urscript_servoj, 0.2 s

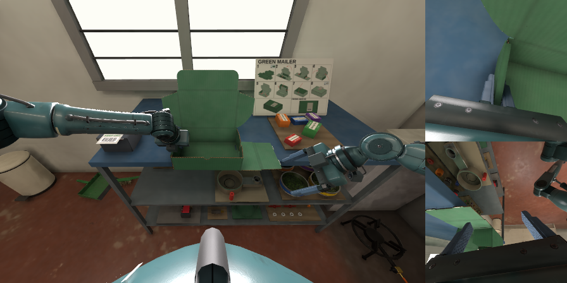R joints 83 83 -94 119 111 -51 115, 396 -251 865, 20 59 -78, -98 7 -20, 100. L joints 99 34 -113 103 60 -61 80, 558 137 847, 54 0 -84, 0 -100 0, 9. Torso joints 307. Base. Head 0 40. Camera 112 0 1245, 77 0 -64, 0 -100 0
servoj([1.4494, 1.4532, -1.6361, 2.0824, 1.9444, -0.8881, 2.0048]) # right
rq_move(24) # right
servoj([1.7346, 0.6000, -1.9749, 1.7934, 1.0406, -1.0703, 1.3990]) # left
rq_move(234) # left
set_torso([0.307])
set_base([0.000, 0.000, 0.0000])
set_head([-0.0008, 0.6997])

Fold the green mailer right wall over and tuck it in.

servoj([1.3784, 1.5193, -1.6761, 2.1015, 1.9701, -0.8141, 2.0500]) # right
servoj([1.7120, 0.5923, -1.9878, 1.7843, 1.0118, -1.0580, 1.4189]) # left
rq_move(237) # left
set_base([0.000, 0.000, 0.0001])
